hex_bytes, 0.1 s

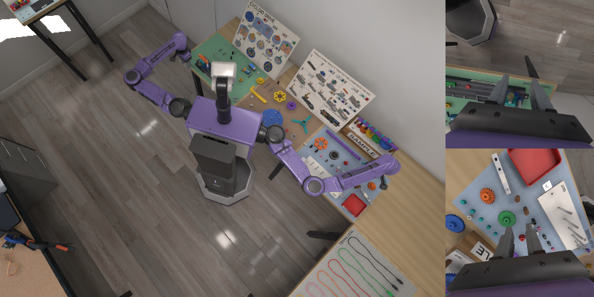R 693 1252 259, -1 100 1, -95 0 -30, 27. L -276 1252 976, 0 100 -1, -67 1 74, 45. Base. Camera 1374, -3 95 31, 100 4 0

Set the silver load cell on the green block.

9317D08148038037B1B6B800800800800800800854800800800
